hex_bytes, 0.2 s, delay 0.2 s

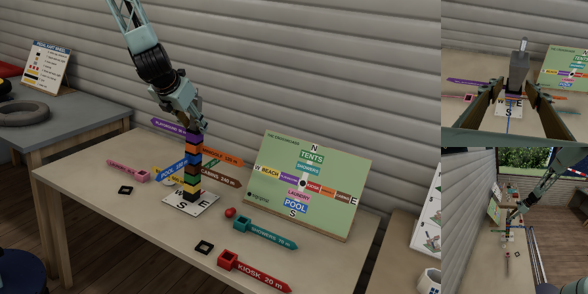R -55 506 1198, 34 77 54, 84 0 -54, 66. Camera 839, 4 44 90, 100 -8 0

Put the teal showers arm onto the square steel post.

6F38A36FB83A79180EA05
